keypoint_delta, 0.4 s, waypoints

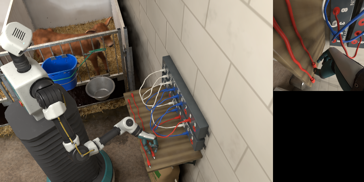R 21 1324 727, 20 69 -69, 96 0 27, 10, tips 15 29 124, 15 65 125, 7 44 74, -10 40 66, -21 39 60. Base. Camera 1350, -4 74 67, 100 5 0

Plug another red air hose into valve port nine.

R500518500496500499504500501t500499500i499500500m500500500r500500499l500500500 B500500500
